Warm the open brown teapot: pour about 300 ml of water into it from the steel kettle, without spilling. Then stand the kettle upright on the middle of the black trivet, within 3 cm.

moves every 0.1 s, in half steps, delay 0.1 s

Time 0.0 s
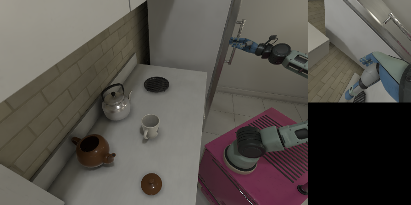C542 R605594471400498502502502600081t513490603i518589604m503590605r489590602l476588586e714620363

hold
Rt506503501i500503499m500501500
Rt531522501i501508497m500508499r500503499
Rt548548489i503520488m500521494r499511496l498504498
Rt541569472i504526481m500527489r497523487l495508494
Rt508573461i504523481m500524487r496525483l492513489
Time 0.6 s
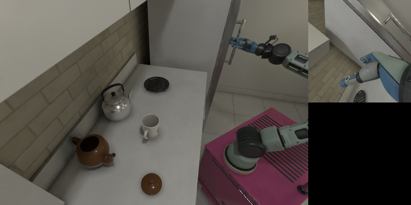C542 R605594471400498502502502600069t555522600i520602598m503605602r489598599l475589585e714620363

Rt487551470i502513487m500516489r497517487l492512488
Ri501504495m501508493r499509492l495505494
Rt490507497i500501499m501502497l498501498
Ri499485508m500492505r500498502
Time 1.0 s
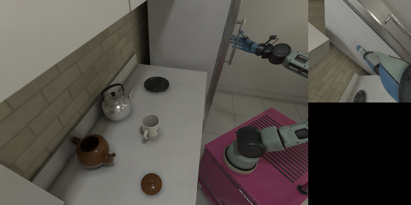C542 R605594471400498502502502600024t552584564i522617586m504626589r486620583l468599576e714620363

Rt501498501i498466509m500470512r501481511l501494503
Rt504496503i498457501m500455507r503461512l504477507
Ri499469493m500461499r503457504l505465502
Rm500476493r502469496l504471496
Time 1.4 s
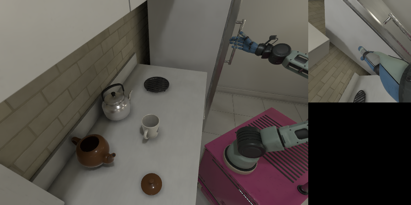C542 R605594471400498502502502600000t552582566i520576593m504586599r488590596l470582584e714620363

hold
Rt501499500r500494497
Rr500497498l501497497
R487502495503500497500r500498498
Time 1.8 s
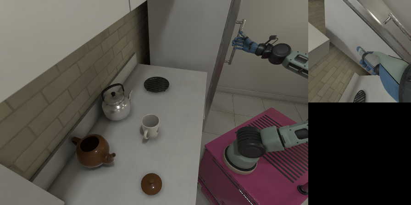C542 R605594471400498502502502600000t554581567i520568588m504571593r489567590l473560578e714620363

R468504489506500495500
R444508480510498491500
R425512474516498485500
R410514466519498483500
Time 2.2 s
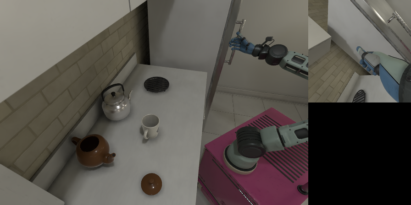C542 R596596468400503501501496600000t554580567i520568588m504571593r489566589l474558576e711616365

R405514464519498483500
R401514463518498481500
R401514463518498481500
R401516463521498481500
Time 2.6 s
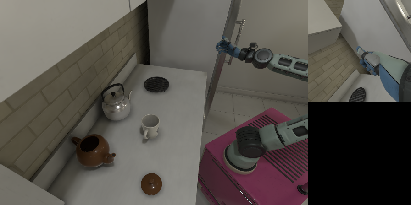C542 R575600460402518501498482598000t554580567i520568588m504571593r489566589l474558576e701606367

R397516461521498481500
R400514461521498481500
R400516461521498481500
R401516463519498483500
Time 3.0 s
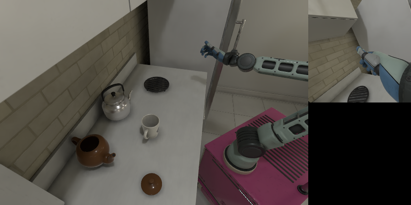C542 R553604451405531504493467594000t554580567i520568588m504571593r489566589l474558576e684594367

R401514463519498483500
R400514461521498481500
R399516460521498481500
R401516463519498483500
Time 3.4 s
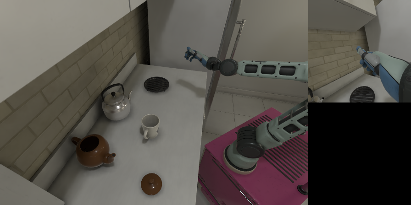C542 R531608443411544508486455588000t554580567i520568588m504571593r489566589l474558576e663585362

R400514461519498483500
R399516460521498481500
R401516460521498481500
R403516461519498483500
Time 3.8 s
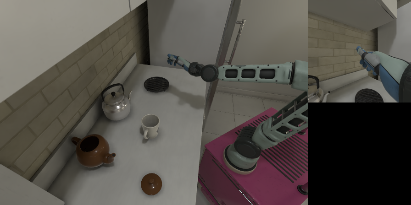C542 R509612435417554515477444580000t554580567i520568588m504571593r489566589l474558576e641581357

R403514461519498483500e420492507
R401516460518498481500e425492525
R401516460521498481500
R399516460521496481500
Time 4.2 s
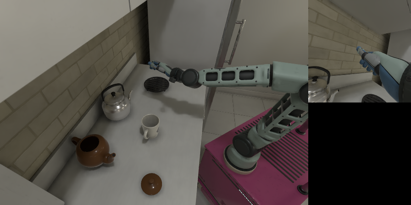C542 R488616427425563522468437571000t554580567i520568588m504571593r489566589l474558576e624579362

R400514458521496481500
R403512458519498483500
R401514460519498483500
R408514464519498483500
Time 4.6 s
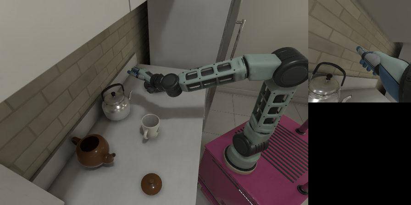C542 R466620419434569531458433561000t554580567i520568588m504571593r489566589l474558576e608580395

R411514465518498484500
R431512471515498487500e412536558
R451508479512498492500e436528534
R472502487507498496500
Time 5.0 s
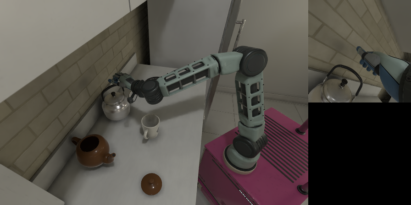C542 R448624412443572539449432552000t554580567i520568588m504571593r489566589l474558576e588588409

hold
R501496499
hold
hold
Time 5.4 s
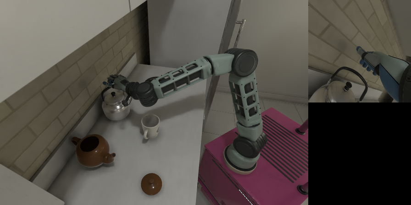C542 R445624411443572540448431550000t554580567i520568588m504571593r489566589l474558576e587588410

R503496500
hold
R506492500
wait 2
R501496501
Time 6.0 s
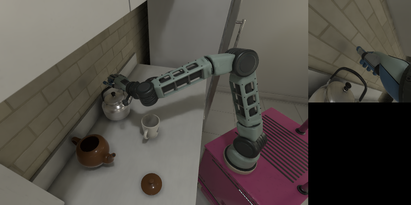C542 R446624411443572540448431550000t554580567i520568588m504571593r489566589l474558576e587588410

R494498508
R484502515
R472506526
R463508534
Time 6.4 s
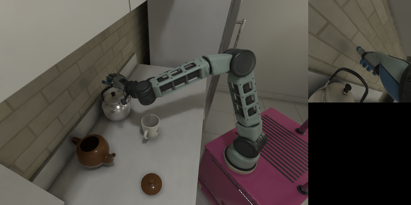C542 R442625415443572540447431550000t554580567i520568588m504571593r489566589l474558576e584590412

R460510536e462528532
R463514534e463528531
R472520523e469522523
R484524509
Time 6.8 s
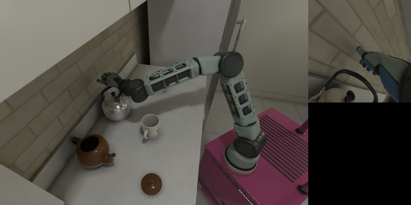C542 R433629422443572540447431550000t554580567i520568588m504571593r489566589l474558576e576596418

R494528503
R500530500
R503526497
R503520497
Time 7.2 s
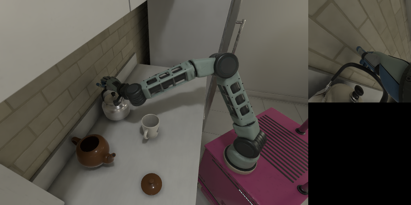C542 R432636422443572540448431550000t554580567i520568588m504571593r489566589l474558576e573597419

R503510497
hold
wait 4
R503496497
hold
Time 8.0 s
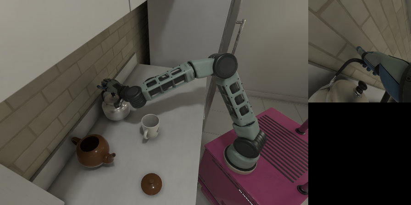C542 R432637422443572540448431550000t554580567i520568588m504571593r489566589l474558576e573598419

hold
hold
Ri500495503m499494503r499494503l498495503
Rl499492497
Ri500490497m500489496r500490496l500492497
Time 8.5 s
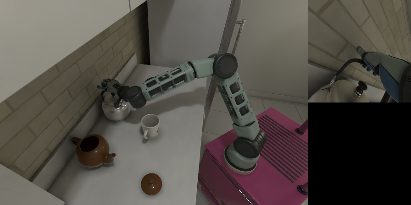C542 R432637422443572540448431550000t554580567i520565590m503568595r488563591l473555578e573598419

Ri500490496m501489496r501490496l501492496
Ri500491496m501490495r501490495l501493495
Ri499491495m500491494r501491494l502494495
Ri499492494m500491494r501492494l502495495
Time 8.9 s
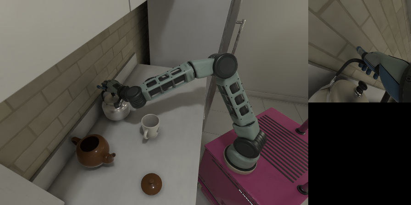C542 R432637422443572540448431550000t554580567i520554586m504555590r489550586l474544571e573598419

Ri499492494m500492493r501492493l502495495
Ri499493494m500493493r501493493l502496494
Ri499494493m500493493r501494493l502496494
Ri499494493m501494492r501495492l501497494
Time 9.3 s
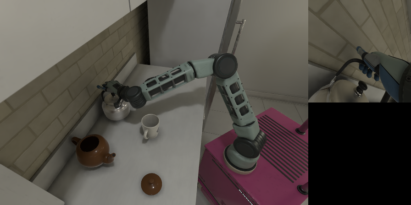C542 R432637422443572540448431550000t554580567i518543578m504544581r490540576l476539564e573598419

Ri499495493m500495492r501495492l501497494
Ri500496493m500495492r500496492l501498494
Ri500496493m500496492r500497492l501498494
Ri500497493m500497492r500497492l501499494
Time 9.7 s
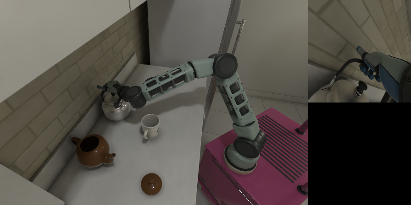C542 R432637422443572540447431550000t554580567i518537568m504537571r491534566l478535556e573598419

Ri500498493m500498492r500498492l501500494
Ri500498493m500498492r500499492l501500494
Ri500499493m500499492r500499493l501500494
Ri500500494m500499493r500500493l500500495
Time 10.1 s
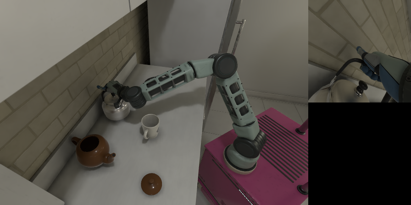C542 R432638422443572539448431550000t554580567i518534559m504534560r491532555l479534550e573598419

Ri499501494m500500495l500500495
Ri499501494l499500495
R503494497i499501495l499500495
R503492497i502501501m500501502r499501502l497500500
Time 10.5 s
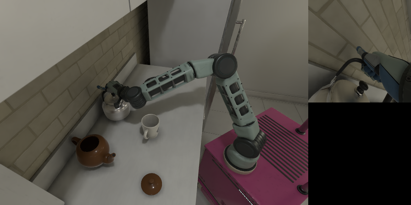C542 R432638422443572540448431550000t554580567i517534552m504534554r491532550l479532547e573598419

R504482499t499501500i502501501m500501501r499501501
R506472497t497501500
R505456490499498499500t496502499l499501500e510494496
R507442478499494499500m500501499e512492495
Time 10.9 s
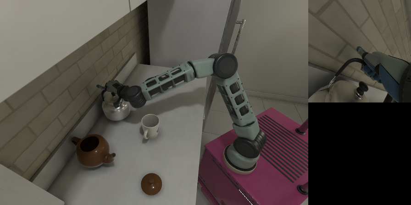C542 R432635421442572539448431550000t552581567i518534553m504535555r490533551l477531548e574597419

R506434459499490499500t496502499r500501499l499501500e515488487
R504434439499486499500t496502499i500500497m500500497r500500498l500500499
R502436428497482500500m500500497
R502430422497480500500t498501500r500500498
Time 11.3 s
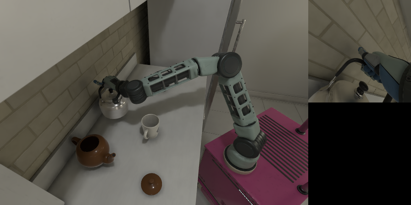C542 R432623411439572534444431546000t548583566i518534552m504535554r490532550l477531548e577594415

R504428418497480500500i501500497m500501497r500501498
R503430417497478503500t499500500r500501498e505494485
R503436414497478503500m500501497r500501498l499500499e501496489
R503444411496478501500e496498487
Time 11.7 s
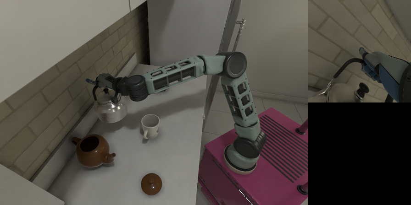C542 R431609393433571522439430538000t546584565i519533550m504534551r490532548l477531548e578592411

R503452405496476501500i500501499m500501497r499501498e494500487
R502460404496474501500l500500499e488502489
R502468404497474503500m500501497r500501498e483504491
R502474401497476503500m500501497r500501498
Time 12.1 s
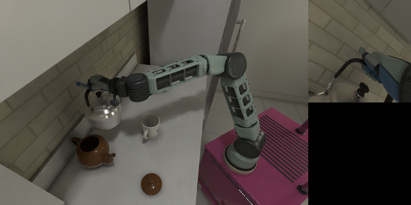C542 R430601372428569507435430528000t546584565i519533550m504534549r490532547l477531547e576593408

R501480400496474501500i500501499r500501498l500500499
R501484400496474501500m500501497r500501498
R502484401497474503500r500501498l500500499e468516491
R502484398497474503500m500501498
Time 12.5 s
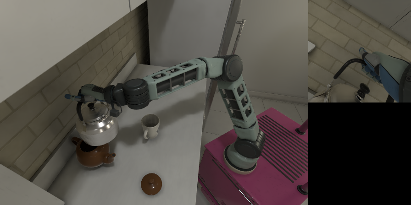C542 R429598350426567492433428518000t546584565i519533549m504534547r490532545l477530547e570595406

R499488401496474501500r500501498
R501490400497474503500l500500499
R501496400497474503500r500501498e455524484
R500500402496474501500
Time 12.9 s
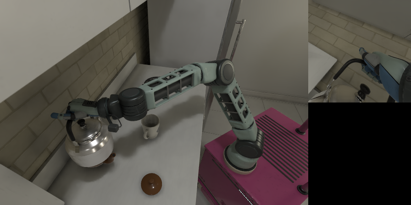C542 R428597327427565476432426506000t546584565i519533549m504534546r490532544l477530546e561600402

R499506409497476500500l500500499
R503504417499478501500r499501498
R502504428499480501500l500500499
R503502446499486501500
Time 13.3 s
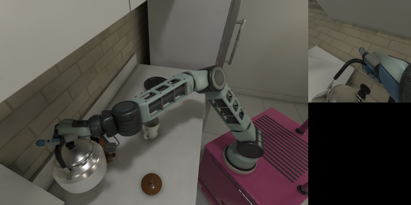C542 R428599307432562462434425496000t546584565i519533549m504534545r490532543l477530546e553605397

R503500462499490501500r500501498e476518492
R503500473500492500500l500500499e482516495
Re492506494
R506494495r500501498
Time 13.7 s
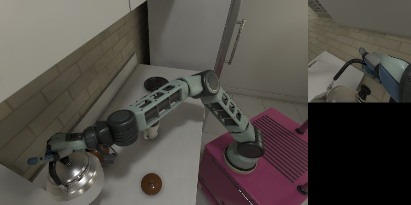C542 R427600299434561456435424492000t546584565i519533549m504533545r490532542l477530545e549608395

Rl500500499
hold
R506494503503500497500
Rr500501498l500500499
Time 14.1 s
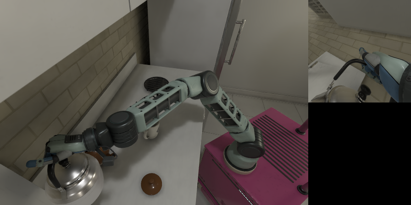C542 R427600298434561456435424492000t546584565i519532549m504533545r490532541l477530545e549608395

hold
hold
Rl500501499
hold
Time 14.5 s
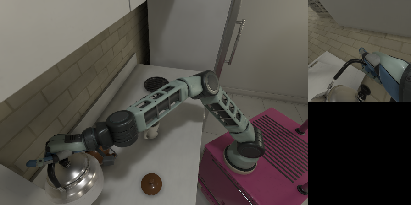C542 R427600298434561457435424492000t546584565i519533549m504533545r490532540l477529544e549608395

hold
hold
hold
hold
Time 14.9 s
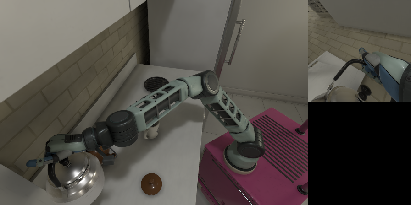C542 R427600299434561457435424492000t546584565i519532549m504533545r490532540l477530544e549608395

hold
hold
hold
hold
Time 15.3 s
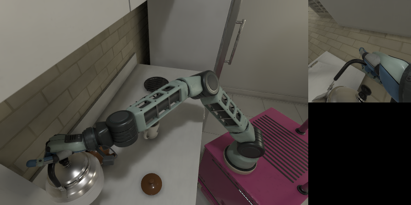C542 R427600299434561457435424492000t546584565i519532549m504533545r490532540l477530544e549608395

hold
hold
hold
hold
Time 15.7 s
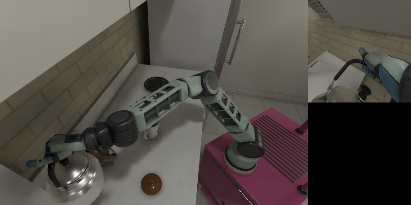C542 R427600299434561457435424492000t546584565i519532549m504533545r490532540l477530544e549608395

hold
hold
hold
hold
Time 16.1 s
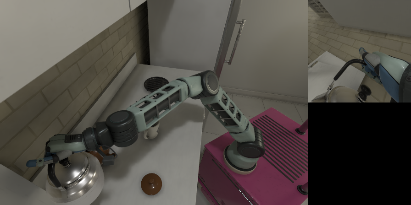C542 R427600299434561457435424492000t546584565i519532549m504533545r490532540l477530544e549608395

hold
hold
hold
hold
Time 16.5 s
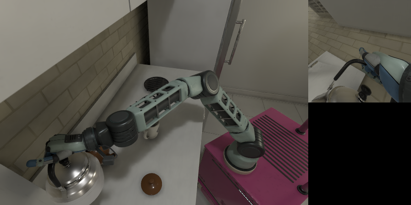C542 R427600299434561457435424492000t546584565i519532549m504533545r490532540l477530544e549608395

hold
hold
hold
hold
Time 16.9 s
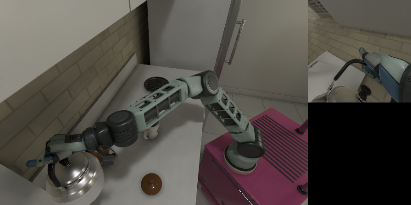C542 R427600299434561457435424492000t546584565i519532549m504533545r490532540l477530544e549608395

hold
hold
hold
hold
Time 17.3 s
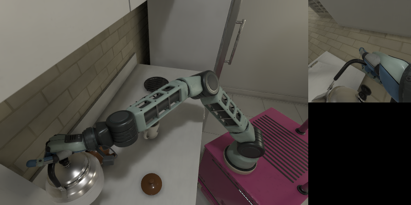C542 R427600299434561457435424492000t546584565i519532549m504533545r490532540l477530544e549608395

hold
hold
hold
hold
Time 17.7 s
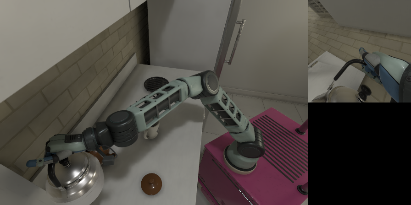C542 R427600299434561457435424492000t546584565i519532549m504533545r490532540l477530544e549608395

hold
hold
hold
hold
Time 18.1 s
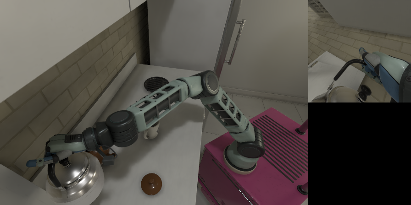C542 R427600299434561457435424492000t546584565i519532549m504533545r490532540l477530544e549608395

hold
hold
hold
hold
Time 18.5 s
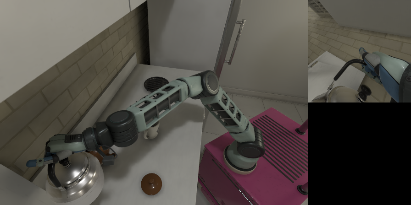C542 R427600299434561457435424492000t546584565i519532549m504533545r490532540l477530544e549608395

hold
hold
hold
hold
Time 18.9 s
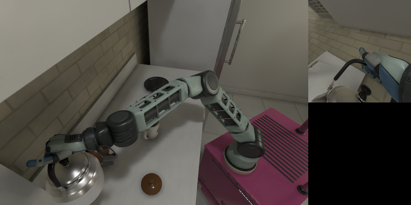C542 R427600299434561457435424492000t546584565i519532549m504533545r490532540l477530544e549608395

hold
hold
hold
R502498509497500497500
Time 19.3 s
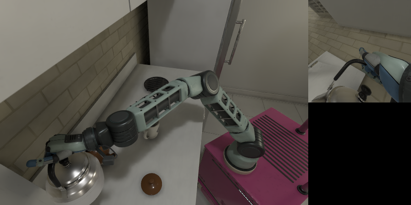C542 R427600299434561457435424492000t546584565i519532549m504533545r490532540l477530544e549608395

R499504520492502497500
R494512535486502496500
R492516545482502498500
R490520555478504496500e479538563
